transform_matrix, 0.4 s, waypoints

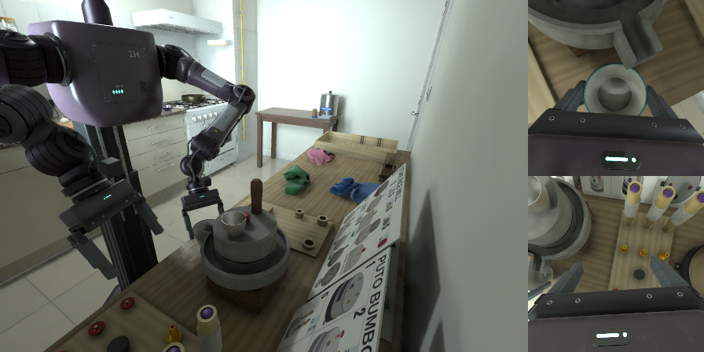R 505 -292 223, 49 13 -86, 26 -97 0, 110. L 433 -30 64, 45 -27 -85, -49 -87 1, 95. Base. Camera 887 -483 537, -45 79 -42, 87 49 1
right matrix: 0.836 0.256 0.486 0.505 0.223 -0.967 0.126 -0.292 0.502 0.003 -0.865 0.223; gripper: 0.110
left matrix: 0.740 -0.495 0.455 0.433 -0.418 -0.869 -0.266 -0.030 0.527 0.007 -0.850 0.064; gripper: 0.095
base: 0.000 0.000 0.000

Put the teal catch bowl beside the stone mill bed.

right matrix: 0.836 0.256 0.486 0.505 0.223 -0.967 0.127 -0.292 0.502 0.003 -0.865 0.223
left matrix: 0.740 -0.495 0.455 0.440 -0.418 -0.869 -0.265 -0.063 0.527 0.006 -0.850 0.056; gripper: 0.085
